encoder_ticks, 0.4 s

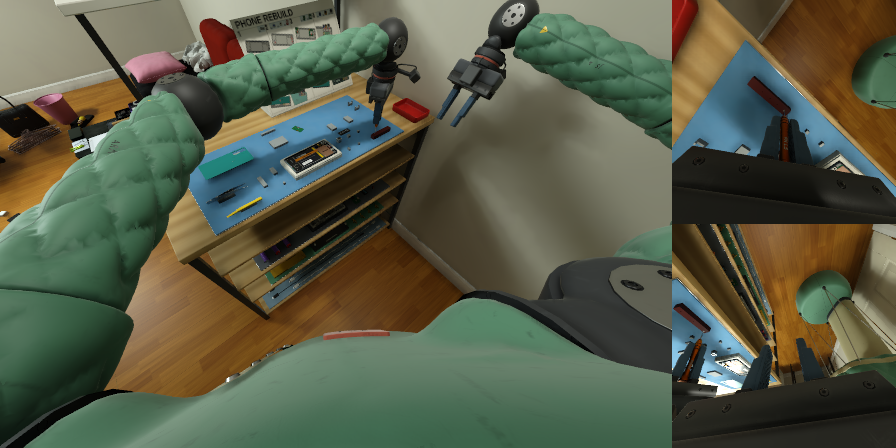R joints 62 78 -54 111 -63 95 -80, 614 -455 157, -20 46 -86, -91 -41 0, 34. L joints 86 -5 -85 70 83 -93 -50, 778 -323 80, 0 0 -100, -81 58 0, 12. Torso joints 580. Base. Camera 131 -25 506, 54 -13 -83, -24 -97 0
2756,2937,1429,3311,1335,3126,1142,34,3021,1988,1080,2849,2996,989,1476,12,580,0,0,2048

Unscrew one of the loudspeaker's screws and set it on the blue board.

2756,2937,1429,3310,1335,3126,1142,34,3021,1989,1080,2849,2996,989,1475,0,580,0,0,2048
